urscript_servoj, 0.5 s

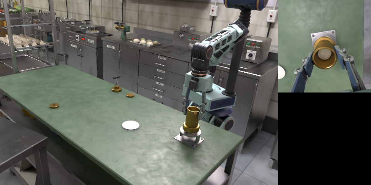R joints -85 41 -64 84 37 78 173, 404 379 143, 0 0 -100, -45 89 0, 57. Torso joints 295. Base. Camera 1075 1137 644, -42 -82 -39, -90 44 4
servoj([-1.4809, 0.7183, -1.1102, 1.4630, 0.6486, 1.3624, 3.0131])
rq_move(149)
set_torso([0.295])
set_base([0.000, 0.000, 0.0000])

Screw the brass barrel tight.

servoj([-1.4820, 0.7200, -1.1088, 1.4572, 0.6402, 1.3673, 3.0125])
rq_move(125)
set_base([0.000, 0.000, 0.0002])
